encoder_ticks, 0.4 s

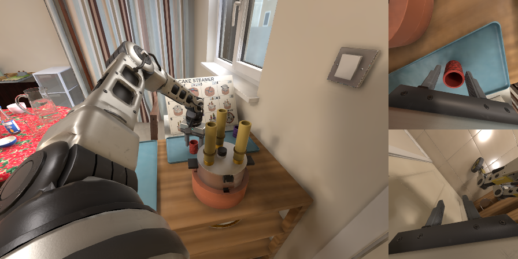R joints 83 117 -73 133 -80 96 -25, 211 -431 194, 0 0 -100, -66 75 0, 44. L joints -57 121 10 73 -52 51 16, 415 538 41, 0 0 -100, -46 89 0, 58. Torso joints 377. Base. Head 55 33. Camera 91 73 491, 48 69 -54, 82 -57 0
2994,3384,1217,3563,1136,3139,1769,44,1402,3425,2166,2883,1455,2633,2232,58,377,0,0,2048,2673,2418

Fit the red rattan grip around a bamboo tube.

2994,3384,1217,3564,1136,3139,1769,44,1405,3423,2164,2885,1454,2632,2231,18,377,0,0,2048,2673,2418
